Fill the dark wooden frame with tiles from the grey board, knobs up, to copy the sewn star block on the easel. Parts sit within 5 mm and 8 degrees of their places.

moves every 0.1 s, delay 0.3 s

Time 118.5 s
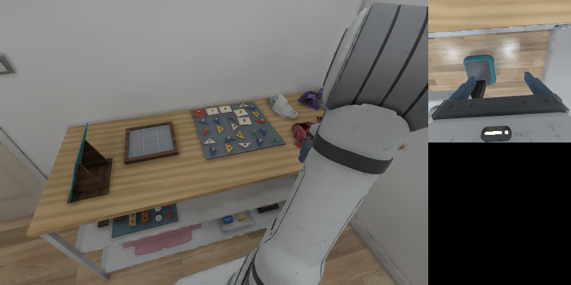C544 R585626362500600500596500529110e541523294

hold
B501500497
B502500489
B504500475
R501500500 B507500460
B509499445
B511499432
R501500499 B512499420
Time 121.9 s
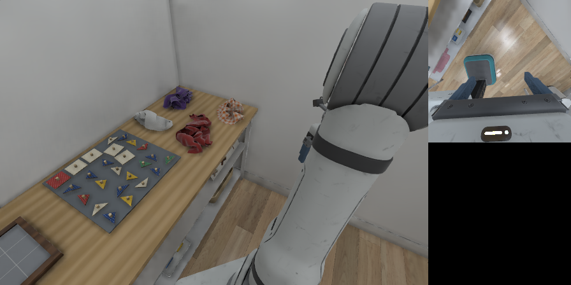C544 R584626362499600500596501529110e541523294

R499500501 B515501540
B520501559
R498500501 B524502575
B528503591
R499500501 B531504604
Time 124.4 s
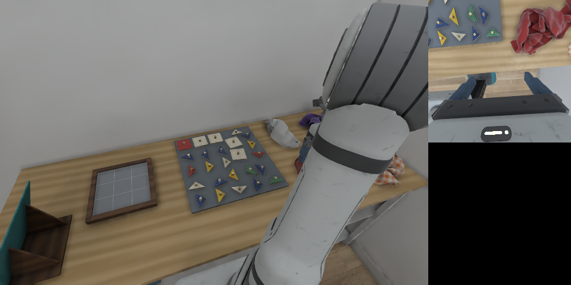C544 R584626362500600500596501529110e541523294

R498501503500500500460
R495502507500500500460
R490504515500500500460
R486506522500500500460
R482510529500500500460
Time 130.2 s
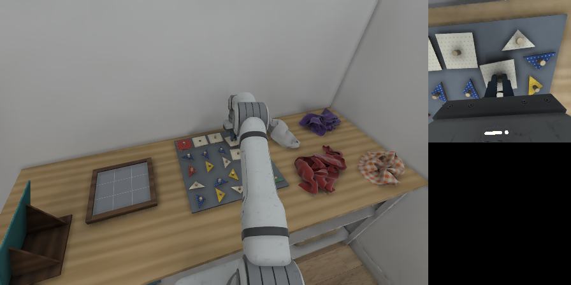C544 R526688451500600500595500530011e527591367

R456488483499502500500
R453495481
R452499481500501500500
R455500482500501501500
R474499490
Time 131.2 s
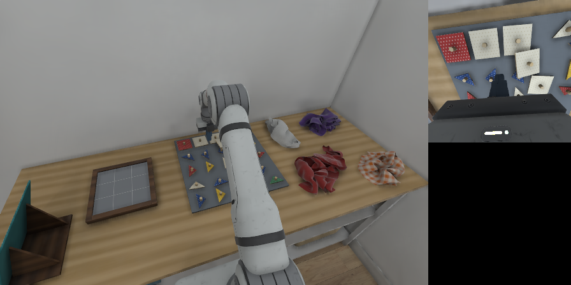C544 R493677438500600500596500527000e510574358

R505500502499500501521
R510500504498500503500
R519502509496501505500
R528504513495501507500
R534507516494501508500
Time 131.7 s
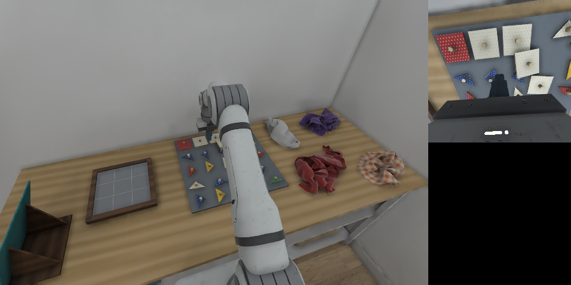C544 R494677439500600500596500527000e510574359

R535509516494501508500
R529510513494501507500
R521508509494500506500
R511506505496500504500
R505504502498500502500
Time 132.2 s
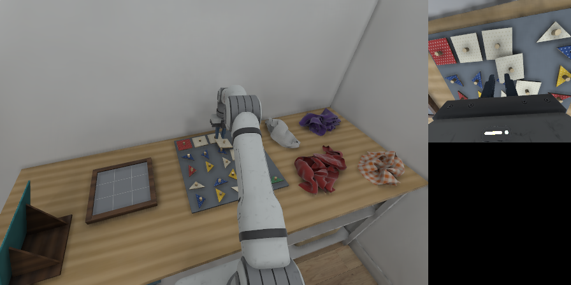C544 R507679445489599491596513525021e521587365

R500501500500500501500
hold
hold
hold
R499505498
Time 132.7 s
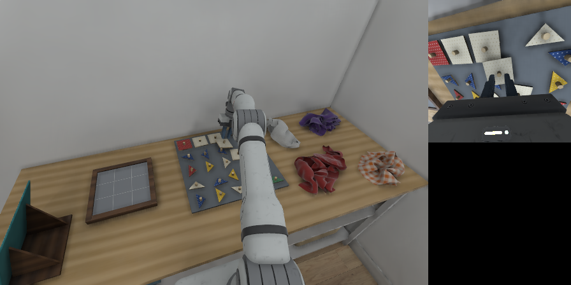C544 R514682448481597484595523523021e527599369

R498510497500500501500
R498513497
R498513497
R498511497
R498507498
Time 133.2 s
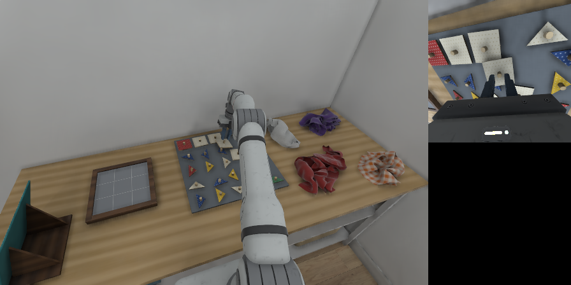C544 R514684448480597485594523523021e527599369

R499504499
R499501500
hold
hold
R500499500500500500479
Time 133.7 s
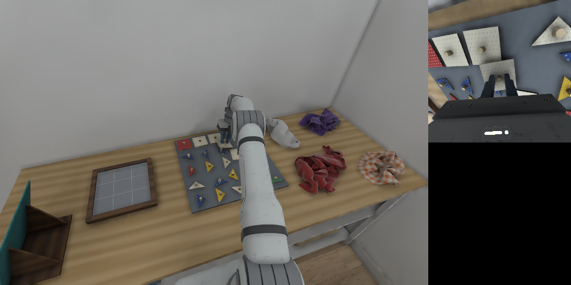C544 R513689447479597484594524523021e526600369

hold
hold
hold
hold
hold
hold
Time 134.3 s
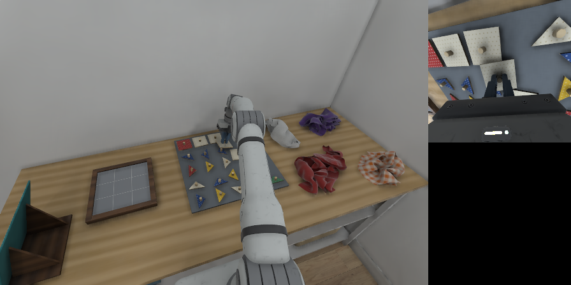C544 R513689447479597484594524523011e526600369

R501496500
R500490500
R498484499
R494480497500501499500
R485478493501501498500
R475478490501500498500
R464484485501500498500
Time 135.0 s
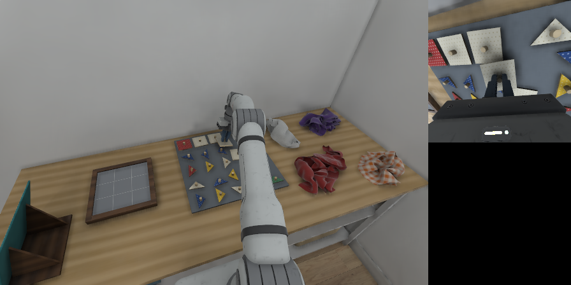C544 R512686447479597485594524523011e526598368

R457491483502501498500
R453495481502501497500
R453498481
R453500481501500498500
R453500481502500498500
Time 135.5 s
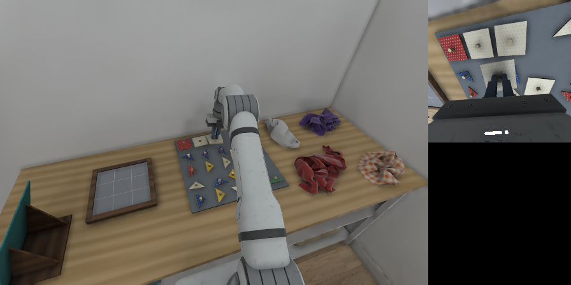C544 R500677441483598486595520523011e517583363

R452499480502501498500
R453499481502501498500
R453500482502500497500
R453500481502500497500
R453499481502501498500
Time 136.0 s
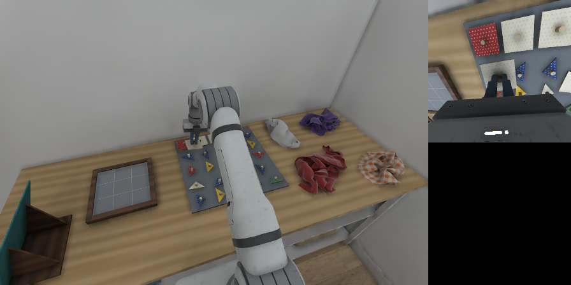C544 R472676430487599490596514522011e502575357

R453499481502501498500
R453499481502500498500
R452500481502500498500
R453501481
R453503481501500498500
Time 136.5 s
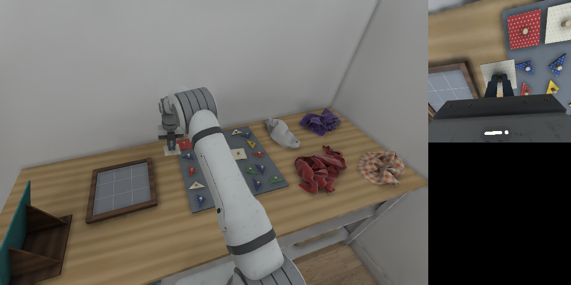C544 R446676420492600494597509521011e487573351

R455506482502500497500
R457507483502501498500
R467508487502501498500
R477507491
R487506495501500499500
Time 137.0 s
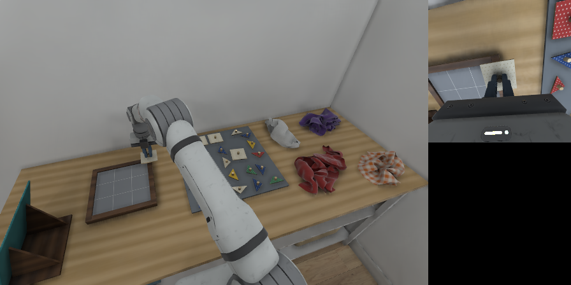C544 R421678410497600497598503521011e472578344

R495503498
R499502499
hold
hold
hold
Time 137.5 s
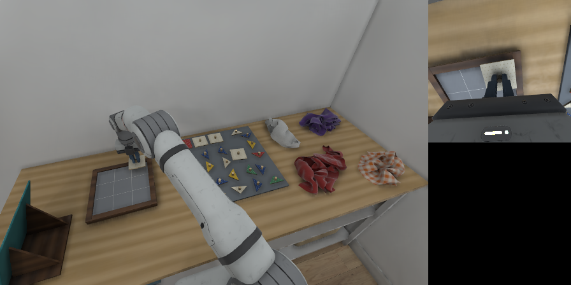C544 R410681405500600500598500521011e465584342

R503508495
R505517490500499500500
R503517491
R501511495
R501507499
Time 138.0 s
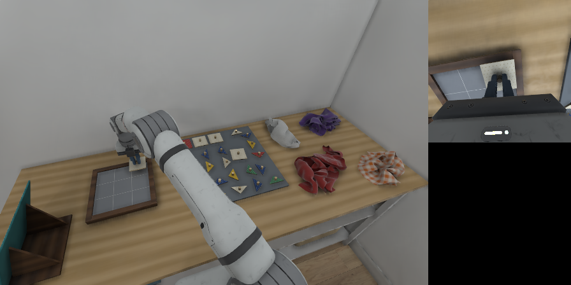C544 R410683404500600500598500521011e465584342

R501505500
R501504501
R501503501
hold
hold
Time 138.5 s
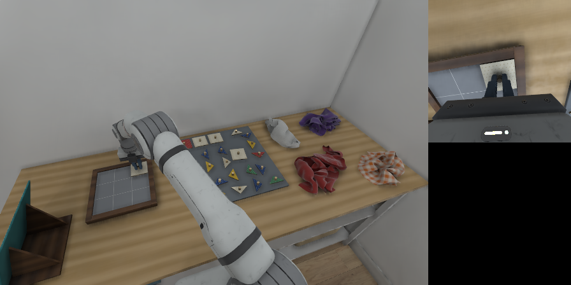C544 R411689402500600500598500521011e465585342

R500501500500500500511
hold
hold
hold
R500497500
R500494500
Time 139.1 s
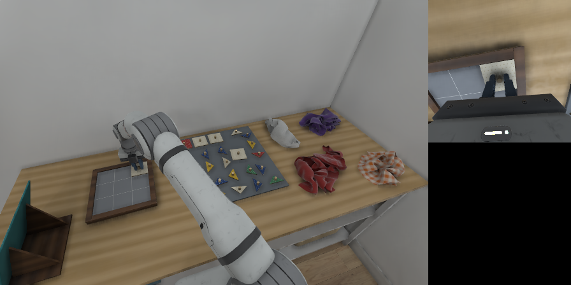C544 R411690402500600500598500521022e465586342

R500490500
R500486500
R503484502
R508484505501499500500
R516486510
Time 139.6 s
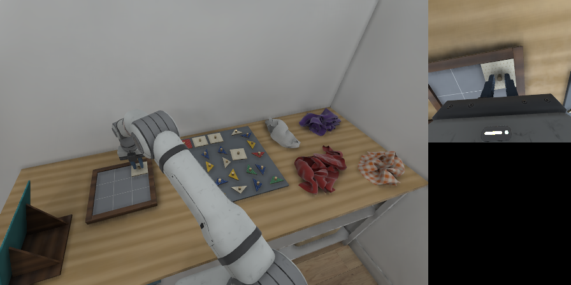C544 R411687402500600500598500521022e465584342

R526490516501499500500
R535495522501499500500
R541498526501499500500
R543499528502499500500
R544500528
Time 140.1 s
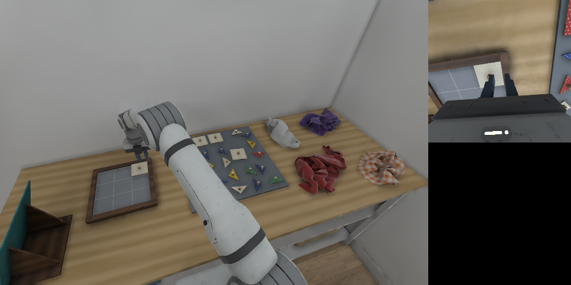C544 R420680408499600501597500523022e470578342

R545500528501499500500
R544500528501498500500
R544499528502499500500
R544499528502499500500
R544499528
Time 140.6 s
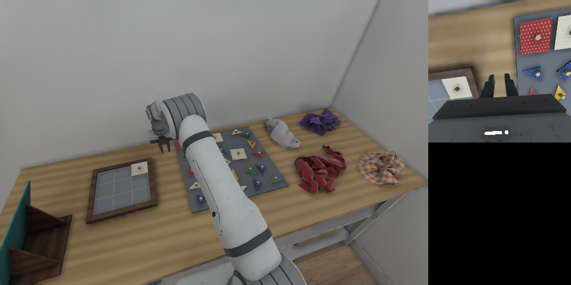C544 R441680422499600503597500524022e482576350

R544500528501499500500
R544500528502499500500
R544500528502499500500
R544501528
R544503528501499500500
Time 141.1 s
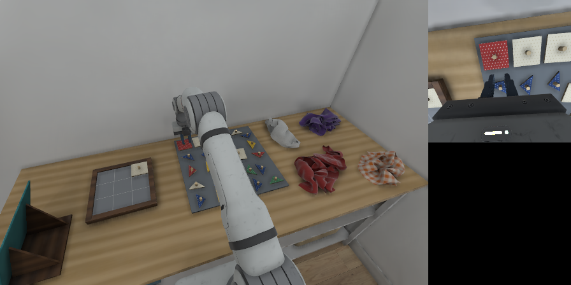C544 R464680437498600505596500527022e495579357

R543505528
R542507526502499500500
R536509522502499501500
R527510517
R517508511501499500500
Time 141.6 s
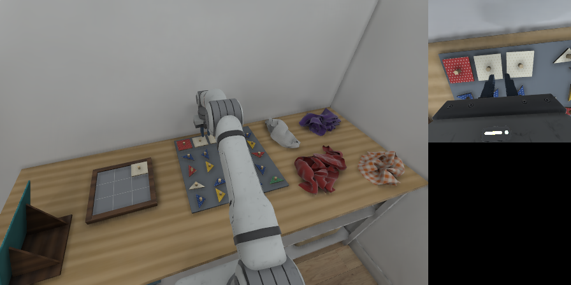C544 R488681452498600508596500528022e507588364

R508506506
R502503502
hold
hold
hold
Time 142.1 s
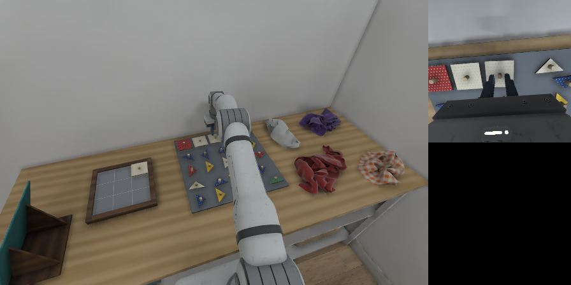C544 R501686461497600509595500530022e515598368

R500504499
R500508499
R500511499
R500510500
R500509500
R500506500
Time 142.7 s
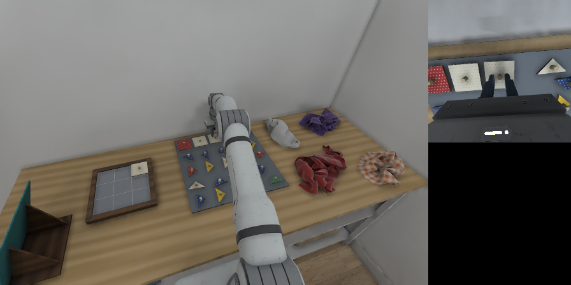C544 R501688460497599510595500530022e515599368

hold
hold
hold
R500500500500500500478
hold
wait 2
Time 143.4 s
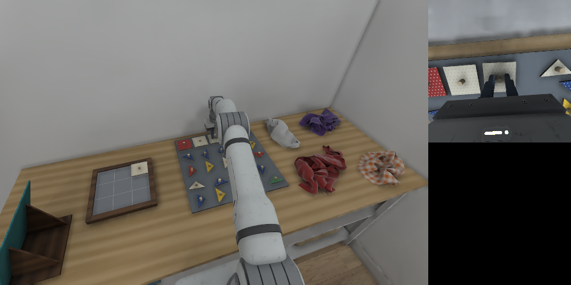C544 R501692460497599510595500530022e514601368

hold
hold
R501498500
R501494500
R499487499
R496481497
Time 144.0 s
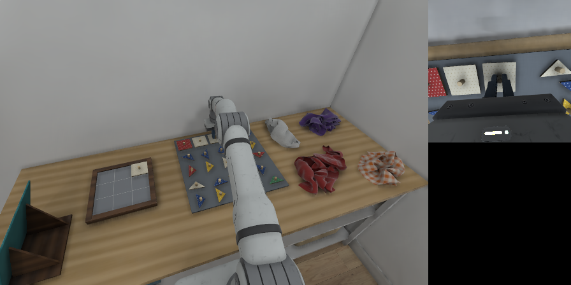C544 R501692460497599510595500530010e514602368

R489478494
R480479489
R469482483500499500500
R459487478
R454493475
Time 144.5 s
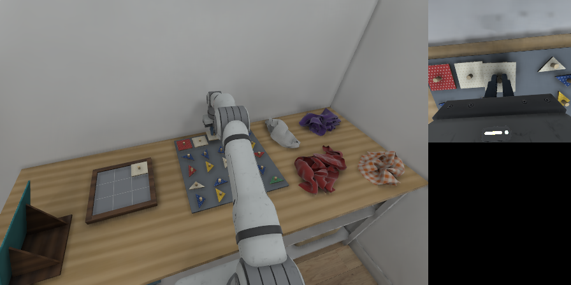C544 R499685459497599510595500530010e513595367

R452497474
R452499474
R452499473500499500500
R452499473
R452500474
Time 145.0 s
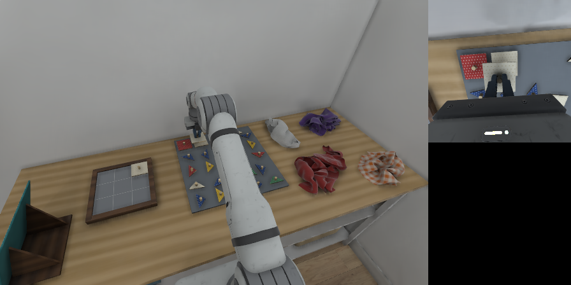C544 R478679448497599510595500531010e502582360

R452500474
R452500473
R452499474500499501500
R452499474
R453500474
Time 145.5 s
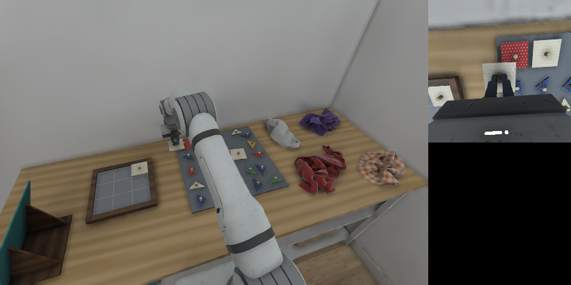C544 R449679432497599510595499531010e488578353

R452500474
R452500474500499500500
R453500474
R453499474
R452499474
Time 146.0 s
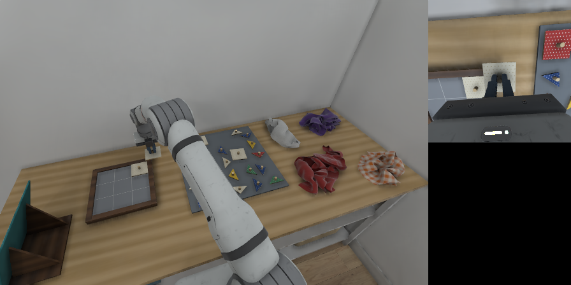C544 R423679418497599510595500532010e475578346

R452501474
R452502474
R453504474500499500500
R455506475
R461508479
